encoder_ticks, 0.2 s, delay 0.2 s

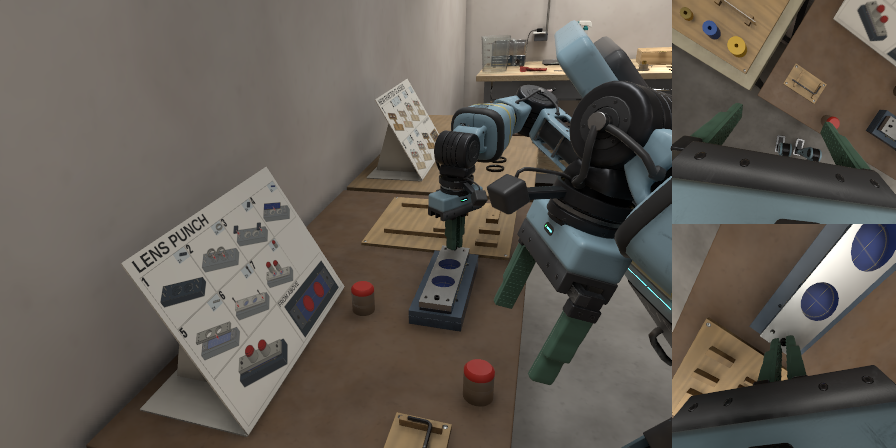R joints 4 116 44 126 113 -85 -72, 403 -323 57, 0 -1 -100, 84 55 0, 8. L joints 157 52 -75 111 107 -110 63, 449 255 245, 34 -1 -94, -1 -100 1, 110. Torso joints 285. Base. Camera 606 680 556, 5 -91 -40, -100 -2 -7
2089,3371,2545,3479,3336,1081,1224,8,3835,2644,1198,3311,3268,799,2761,110,285,0,0,2048

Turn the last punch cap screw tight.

2145,3408,2468,3478,3364,1129,1826,0,3834,2645,1198,3310,3267,799,2759,110,285,0,0,2048
